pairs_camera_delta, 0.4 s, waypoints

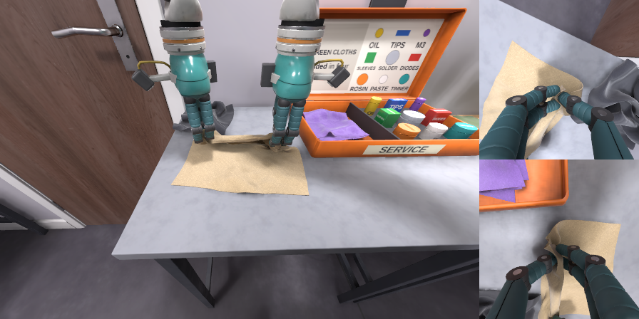R 79 -44 325, 0 74 68, 0 68 -74, 0, tips 0 -8 146, 12 3 147, -12 5 148. L -79 -53 338, 0 74 67, -36 -62 69, 0, tips 0 7 144, 12 -7 144, -12 -5 142. Base. Head 0 42. Camera 228, 0 -74 -67

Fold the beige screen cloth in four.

R: position x=+0 y=-5 z=-4 grip=+30 thumb thumb_x=+0 thumb_y=-18 thumb_z=-1 index index_x=+0 index_y=+21 index_z=-1 middle middle_x=+0 middle_y=+20 middle_z=-2 | L: position x=+0 y=-5 z=-4 rotation rx=+0.0 ry=+0.5 rz=+0.0 grip=+41 thumb thumb_x=+0 thumb_y=+21 thumb_z=+1 index index_x=+0 index_y=-20 index_z=+2 middle middle_x=+0 middle_y=-22 middle_z=+5 | base forward=+0 left=+0 turn_left=+0.0 | head pan=-0.1 tilt=+0.0
